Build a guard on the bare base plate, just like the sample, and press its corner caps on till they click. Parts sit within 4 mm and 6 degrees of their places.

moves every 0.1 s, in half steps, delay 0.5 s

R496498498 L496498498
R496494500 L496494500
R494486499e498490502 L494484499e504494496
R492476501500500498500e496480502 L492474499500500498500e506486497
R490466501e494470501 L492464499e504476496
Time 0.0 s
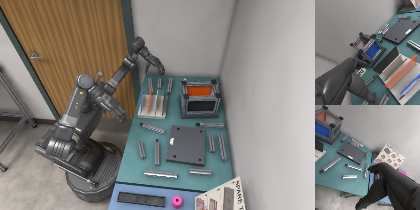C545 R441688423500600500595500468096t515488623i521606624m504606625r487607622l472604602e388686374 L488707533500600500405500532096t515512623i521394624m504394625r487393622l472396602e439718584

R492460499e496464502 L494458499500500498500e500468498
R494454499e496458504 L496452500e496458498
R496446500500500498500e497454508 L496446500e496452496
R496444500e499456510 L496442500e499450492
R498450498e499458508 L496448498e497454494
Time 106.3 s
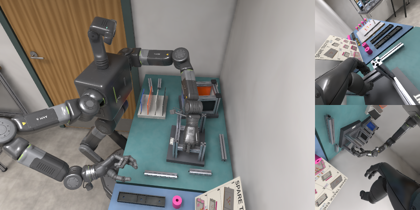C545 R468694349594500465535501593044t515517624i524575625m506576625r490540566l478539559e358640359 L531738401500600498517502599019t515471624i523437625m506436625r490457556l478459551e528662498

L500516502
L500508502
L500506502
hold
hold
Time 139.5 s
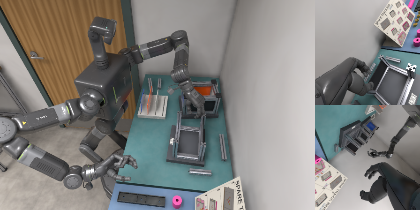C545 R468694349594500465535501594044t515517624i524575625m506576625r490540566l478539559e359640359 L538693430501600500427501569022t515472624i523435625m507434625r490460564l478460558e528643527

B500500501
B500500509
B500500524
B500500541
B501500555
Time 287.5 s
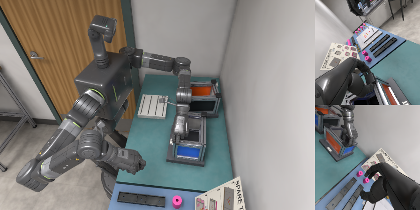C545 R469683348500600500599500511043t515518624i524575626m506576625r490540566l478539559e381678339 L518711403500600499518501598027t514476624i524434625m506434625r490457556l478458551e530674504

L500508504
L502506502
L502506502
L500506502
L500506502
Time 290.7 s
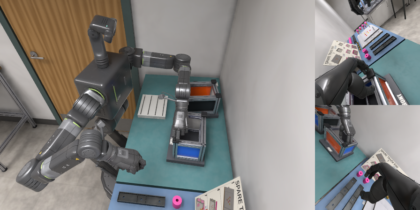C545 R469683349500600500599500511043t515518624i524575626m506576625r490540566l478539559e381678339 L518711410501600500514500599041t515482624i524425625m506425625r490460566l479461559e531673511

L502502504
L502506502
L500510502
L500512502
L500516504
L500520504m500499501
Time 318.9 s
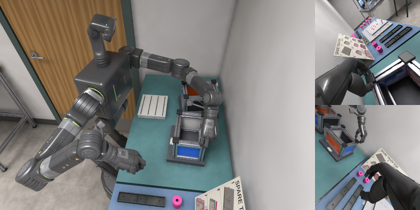C545 R469683348500600500599500511043t515518624i524575626m506576625r490540566l478539559e381677339 L551712398499600501516499599027t515474624i523432625m506432625r490457556l478458551e527669491

L500500504498500500500
L500502504496502500500
L498504504
L498504502
L498506502
L498506502
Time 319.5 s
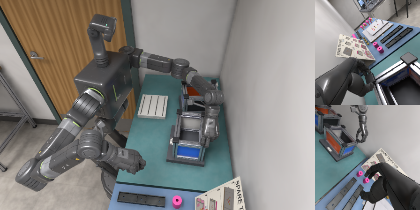C545 R469683348500600500599500511043t515518624i524575626m506576625r490540566l478539559e381677339 L551710397499600501516499599027t515474624i523432625m506432625r490457556l478458551e527668490

L498506502
L500506502
L500506504
L500506504
L500508504
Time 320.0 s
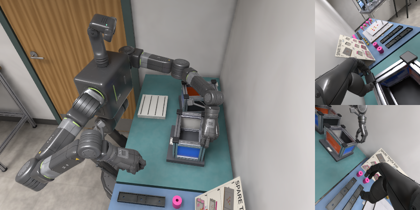C545 R469683348500600500599500511043t515518624i524575626m506576625r490540566l478539559e381677339 L551712397499600499517501599027t515474624i523432625m506432625r490457556l478458551e527670491

hold
hold
L500496504e500490500
L498484504
L502482502
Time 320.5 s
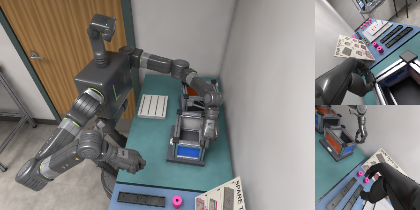C545 R469683348500600500599500511043t515518624i524575626m506576625r490540566l478539559e381677339 L551713397499600499517501599027t515474624i523432625m506432625r490457556l478458551e527671491

L504484502t504473492i498516495m500514495
L504490502
hold
hold
hold
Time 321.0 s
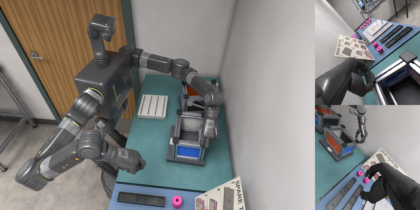C545 R469683348500600500599500511043t515518624i524575626m506576625r490540566l478539559e381677340 L551711397499600500517501599027t515474624i523432625m506432625r490457556l478458551e527669491

L500500502498502498500
L500502502498504498500
L500504502500504500500
L498504502
L498504502t502472490i499515495m499512495
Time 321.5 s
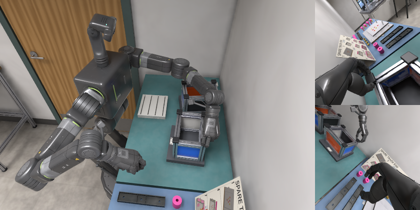C545 R469683348500600500599500511043t515518624i524575626m506576625r490540566l478539559e381677340 L552710397499600500517501599027t516475625i523432625m507433625r490457556l478458551e527668491

L500504504
L500506504
L498506504
L498506504
L500506504
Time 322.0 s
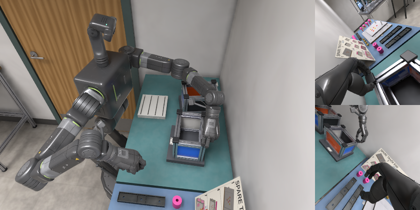C545 R469683348500600500599500511043t515518624i524575626m506576625r490540566l478539559e381677340 L552711397499600499519501598027t516475625i523432625m507433625r490457556l478458551e526669490

hold
L500506502
hold
hold
L500506504
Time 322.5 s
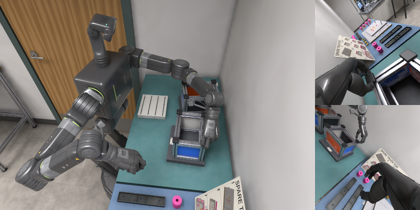C545 R469683348500600500599500511043t515518624i524575626m506576625r490540566l478539559e381677340 L552713397500600499519501598027t516475625i523433625m507433625r490457556l478458551e527670490

hold
L500500504
L498490502
L497482506
L497480512
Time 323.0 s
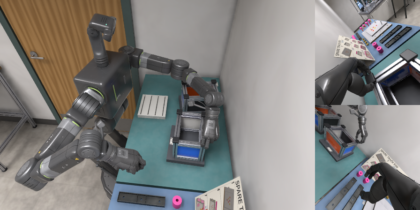C545 R469683348500600500599500511043t515518624i524575626m506576625r490540566l478539559e381677340 L552713397500600499519501598027t516475624i523433625m507433625r490457556l478458551e526670490

L497488514
L497494510
hold
hold
hold
hold
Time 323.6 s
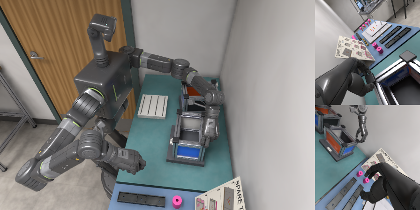C545 R469683348500600500599500511043t515518624i524575626m506576625r490540566l478539559e381677340 L551711398500600499519501598027t516475625i523433625m507433625r490457556l478458551e527669492

L500500502500500498500t501472491i499514496m499511496
L500502502
L500504502
L498506502
L498506502
L498504504
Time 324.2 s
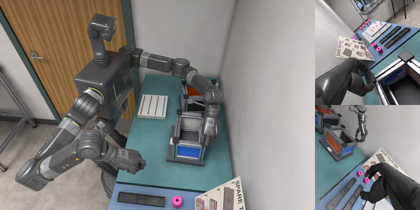C545 R469683348500600500599500511043t515518624i524575626m506576625r490540566l478539559e381677340 L551711398500600499519500598027t515475625i523433625m506433625r490457556l478458551e527669492

L500504504
L500506504
L500508502
L500506502
Lt504472491m500512496
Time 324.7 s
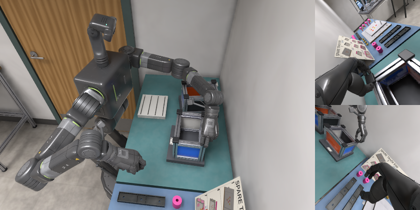C545 R469683348500600500599500511043t515518624i524575626m506576625r490540566l478539559e381677340 L551712398500600499519500598027t514475624i524433625m506432625r490457556l478458551e527670492

L500508504
hold
L500506504502500500500
hold
hold
